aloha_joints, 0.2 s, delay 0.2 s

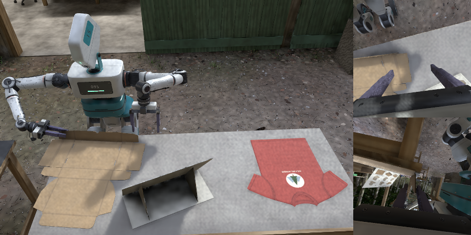R joints 44 90 -70 117 -10 53 63, 344 -184 852, 11 97 -21, -99 9 -11, 30. L joints 123 67 -98 112 -77 97 -139, 430 317 944, 21 -2 -98, 8 100 0, 128. Torso joints 211. Base. Camera 1574 483 2045, -75 1 -66, 3 100 -2
[2.150, 1.174, -1.713, 1.960, -1.350, 1.686, -2.432, 1.00, 0.771, 1.577, -1.228, 2.042, -0.168, 0.919, 1.107, 0.24, 0.211, 0.000, 0.000, 0.000]

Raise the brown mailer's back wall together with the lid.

[2.127, 1.160, -1.722, 1.934, -1.362, 1.674, -2.456, 1.00, 0.789, 1.612, -1.204, 2.081, -0.161, 0.916, 1.149, 0.24, 0.211, 0.000, 0.000, 0.000]
